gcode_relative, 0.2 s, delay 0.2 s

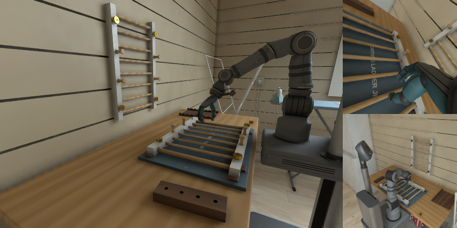R 422 160 87, -8 -6 -99, 77 63 -10, 38, tips 13 14 104, 20 65 105, 6 65 105. Base. Camera 207 930 309, 46 -85 -24, -88 -47 0

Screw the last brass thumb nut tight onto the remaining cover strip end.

G91 G1 X-20.3 Y-48.6 Z-0.3 A-0.4 B0.1 C5.1 S37.9
